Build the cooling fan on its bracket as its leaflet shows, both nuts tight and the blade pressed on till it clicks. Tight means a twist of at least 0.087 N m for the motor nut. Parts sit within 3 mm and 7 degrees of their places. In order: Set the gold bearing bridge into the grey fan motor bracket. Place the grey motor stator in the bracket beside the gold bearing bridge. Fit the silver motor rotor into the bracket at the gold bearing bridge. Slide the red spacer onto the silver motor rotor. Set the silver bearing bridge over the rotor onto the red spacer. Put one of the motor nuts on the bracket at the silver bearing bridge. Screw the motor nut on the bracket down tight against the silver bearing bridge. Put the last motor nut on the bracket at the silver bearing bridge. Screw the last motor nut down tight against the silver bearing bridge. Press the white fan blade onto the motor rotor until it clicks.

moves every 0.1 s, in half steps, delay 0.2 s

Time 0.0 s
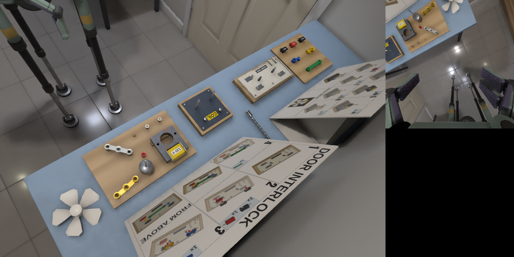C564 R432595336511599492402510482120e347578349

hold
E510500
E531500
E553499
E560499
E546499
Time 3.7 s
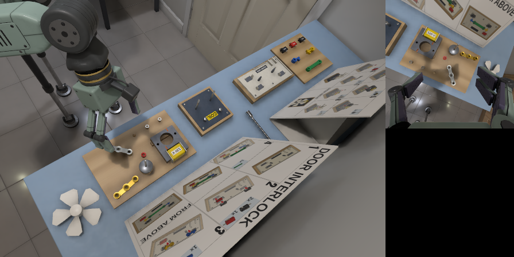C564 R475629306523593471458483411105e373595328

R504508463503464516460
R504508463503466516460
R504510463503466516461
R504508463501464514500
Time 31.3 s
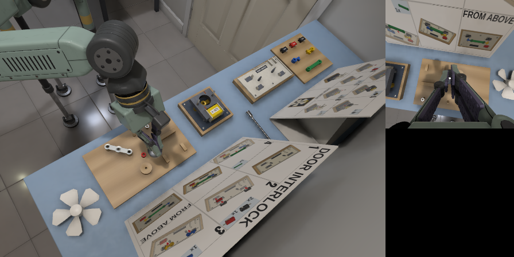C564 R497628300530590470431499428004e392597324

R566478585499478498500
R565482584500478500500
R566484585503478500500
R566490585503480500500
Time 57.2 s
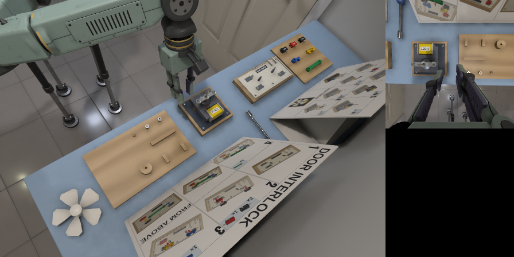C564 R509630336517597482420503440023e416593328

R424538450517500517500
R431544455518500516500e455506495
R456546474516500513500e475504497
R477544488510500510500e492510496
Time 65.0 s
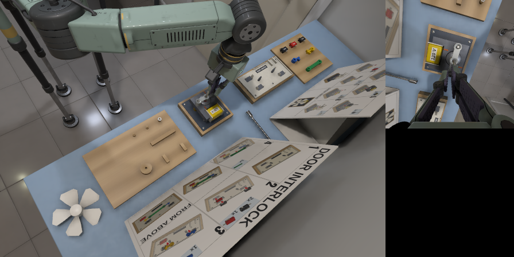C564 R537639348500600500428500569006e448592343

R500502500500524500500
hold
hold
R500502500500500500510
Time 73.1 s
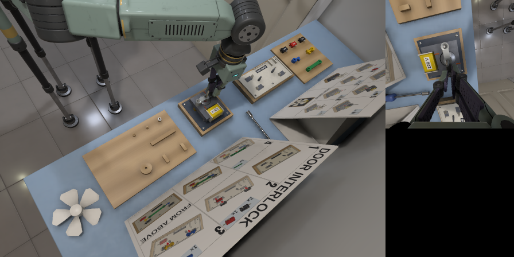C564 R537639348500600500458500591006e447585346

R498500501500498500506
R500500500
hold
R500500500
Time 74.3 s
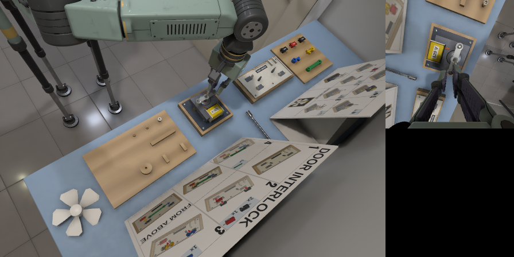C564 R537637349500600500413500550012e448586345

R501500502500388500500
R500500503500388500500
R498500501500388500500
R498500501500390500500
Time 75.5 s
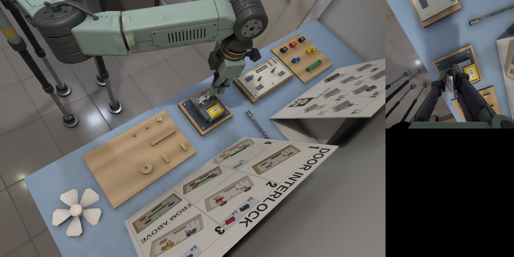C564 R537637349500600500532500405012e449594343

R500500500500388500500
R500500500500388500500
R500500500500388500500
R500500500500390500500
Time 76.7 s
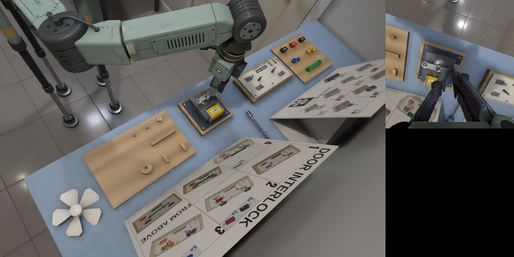C564 R537638349500600500557500582012e449600341

hold
R500500500500500500488
hold
hold
hold
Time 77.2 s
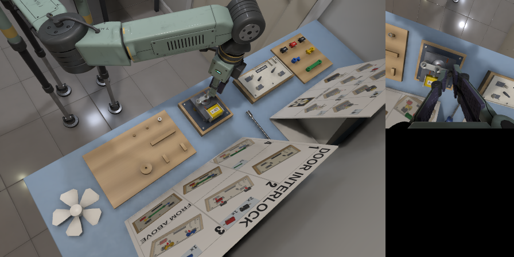C564 R537639349500600500557500582012e449600341

hold
hold
hold
hold
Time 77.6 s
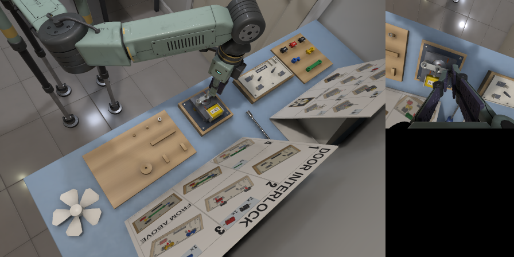C564 R537639348500600500557500582007e449600341

R501500502500508500500
R498500501500544500500e497480503
R498500501502584499500
R498500501502606499500
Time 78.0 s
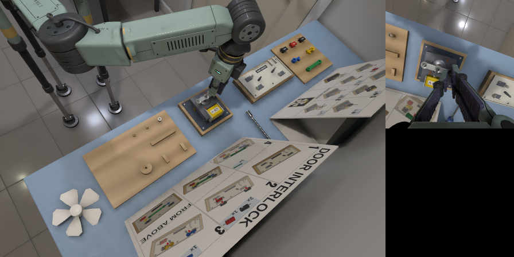C564 R536639348500600499558500581006e449600341

R498500501500612500500
R498500501500612500500
R500500503500612500500
R500500503502612499500
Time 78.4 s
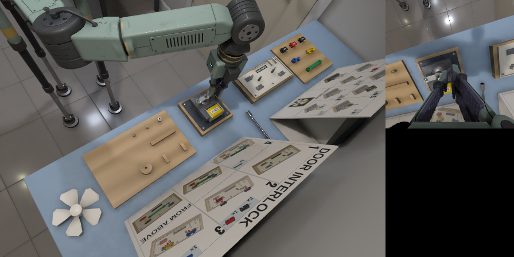C564 R536639348500600500597500525006e448596341

R501500502500612500500
R501500502500612500500
R501500502500614500500
R500500500500614500500e498496501
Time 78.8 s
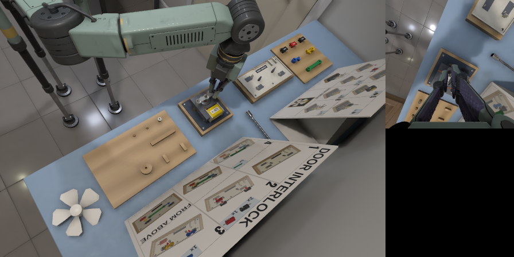C564 R536639349500600500586500449006e448594342

R500500500500610500500
R500500500500610500500
R500500500500612500500
R500500500500612500500
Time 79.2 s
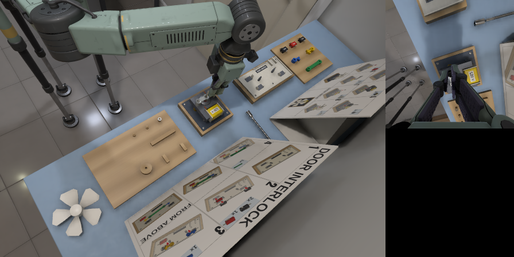C564 R537640349500600500522500402006e448593343

R500500500500614500500
R500500500500612500500
R500500500500610500500
R500500500500610500500
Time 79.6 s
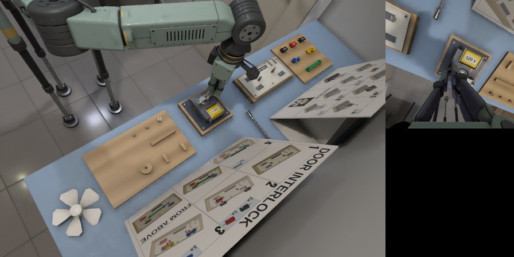C564 R537640349500600500444500417006e447590343

R500500500498610501500
R499500498498612501500
R499500498500612500500e500494503
R499500498500612500500e503512495
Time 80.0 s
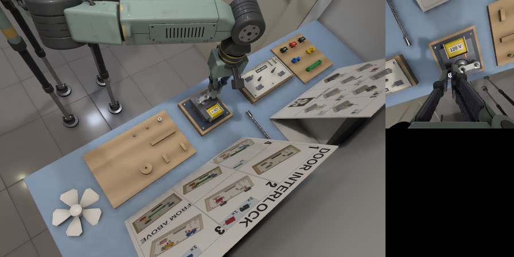C564 R537640349500600500402500482006e447587345

R499500498500612500500
R499500498500610500500
R499500498500602500500
R500500500500566500500
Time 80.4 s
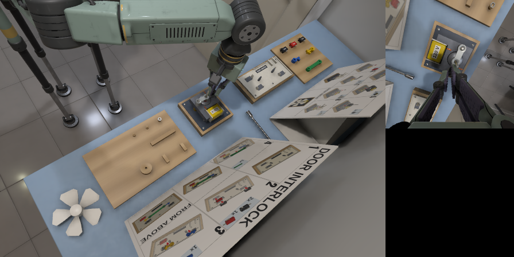C564 R537640348500600500419500559006e447587345

R500500500500526500500
hold
hold
R500500500500500500510
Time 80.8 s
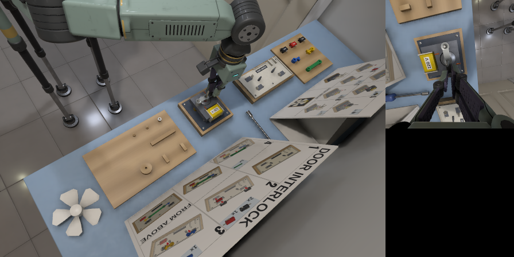C564 R537640348500600500457500590006e447585346

R500500500500500500506
hold
hold
R500498500
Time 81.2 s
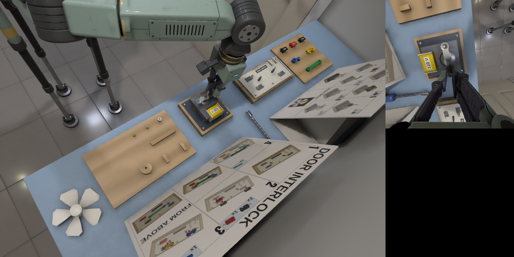C564 R537640348500600500457500590012e447585346

R500492500
R500486500500492500500
R501490502500456500500
R503496503500414500500
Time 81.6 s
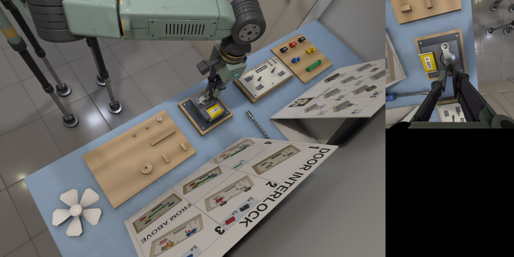C564 R537639348500600500457500590012e447585346

R503500503500394500500
R503500503500388500500
R501500502500390500500
R501500502500388500500
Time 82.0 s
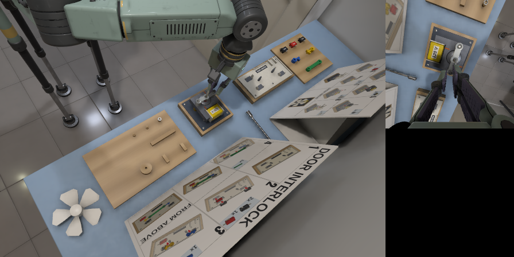C564 R537638349500600500413500550012e447586345

R500500500500390500500
R501500502500388500500
R500500500500390500500
R498500501500390500500
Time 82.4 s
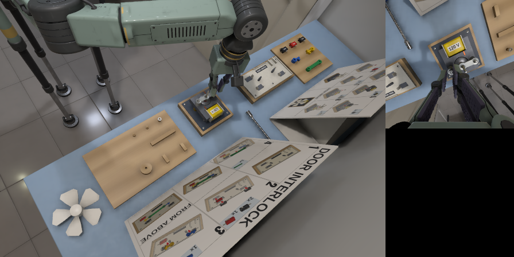C564 R537638349500600500404500472012e448590344

R498502501498390501500
R500500503500388500500
R498500501500388500500
R497500500500388500500
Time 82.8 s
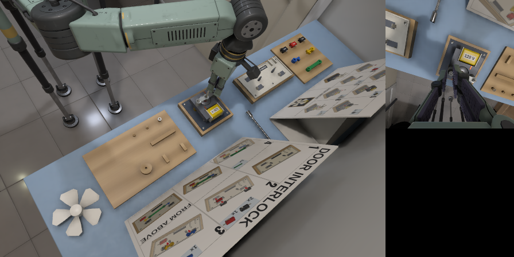C564 R537638349500600500453500412012e448592343

R499500498500388500500
R500500500500388500500
R500500500500390500500
R499500498498390501500
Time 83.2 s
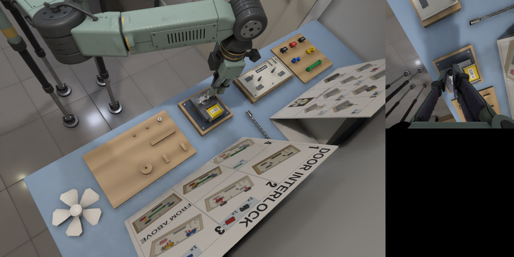C564 R537638349500600500533500406012e449595342

R499502498500388500500
R500500500500390500500
R500500500500388500500
R501500502500388500500
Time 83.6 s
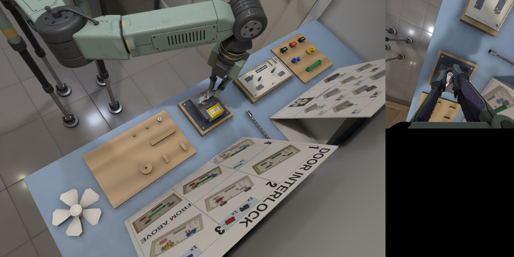C564 R537638349500600500590500457012e449597342

R500500500500388500500
R499500498500388500500
R497500497498388501500
R499502496498394501500
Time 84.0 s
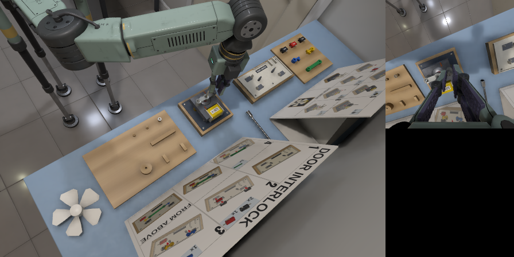C564 R537638349500600500594500535012e449598342

R499508498500432500500
R500514500500474500500
hold
hold
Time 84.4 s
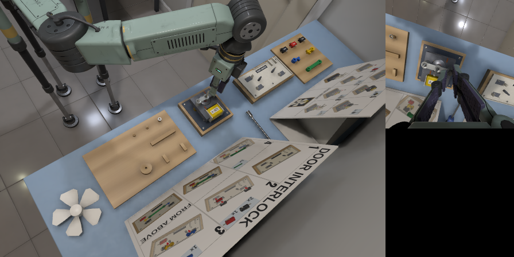C564 R536639349500600500557500582012e449600341

R500500500
R500500500500500500488
hold
hold
hold
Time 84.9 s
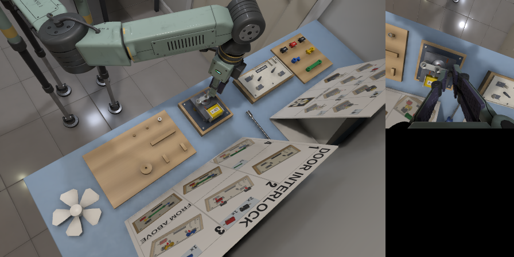C564 R537640349500600500557500582011e449600341

hold
hold
hold
hold
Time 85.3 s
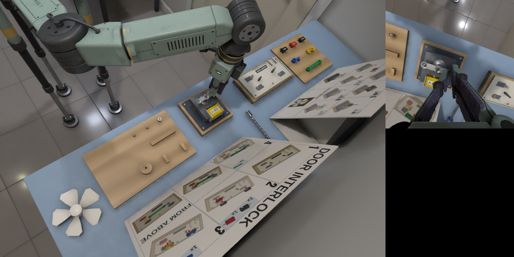C564 R537640348500600499557500582007e449600341

R500500503500524500500e496488501
R498500501502568499500
R498500501502600499500e496482501
R498500501500610500500
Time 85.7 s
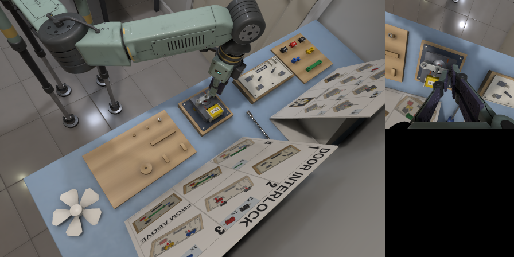C564 R536640348500600499561501579006e449599341

R498500501500612500500
R500500503500610500500
R500500503500614500500
R500500503502612499500
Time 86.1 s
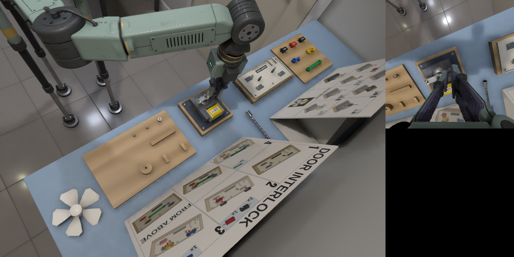C564 R536640349500600500599500517006e448596341

R501500502502612499500
R501500502500612500500
R501500502500610500500
R501500502500612500500e501498502
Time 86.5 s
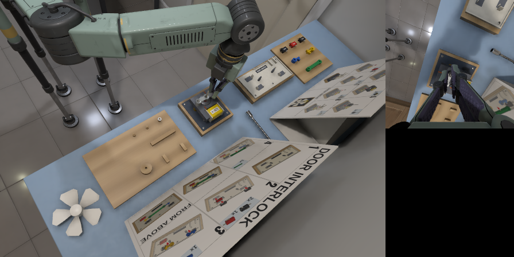C564 R536640349500600500579500439006e448594342

R500500500500610500500
R500500500500610500500
R500500500500612500500
R500500500500614500500
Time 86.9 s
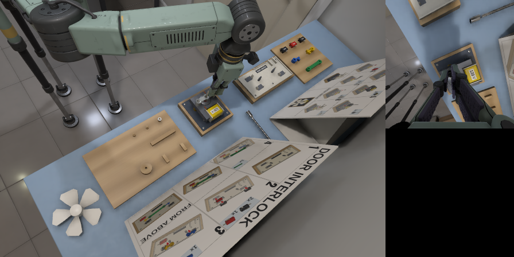C564 R537640349500600500512500401006e448593342

R500500500500612500500
R500500500500612500500
R500500500500610500500
R500500500500612500500
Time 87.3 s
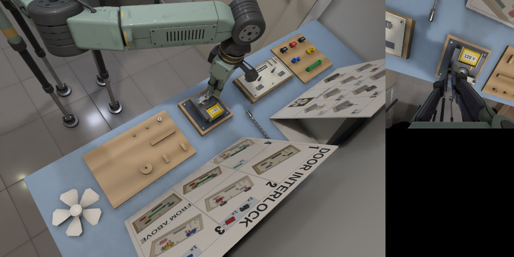C564 R537640349500600500436500423006e447590343

R500500500500612500500
R499500498500612500500
R499500498500612500500e503500500
R499500498500614500500e502510496
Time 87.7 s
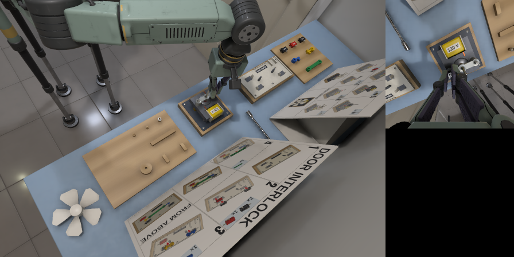C564 R537640349500600500400500492006e447587345

R499500498500610500500
R499500498500610500500
R497500500500588500500
R500500500500546500500
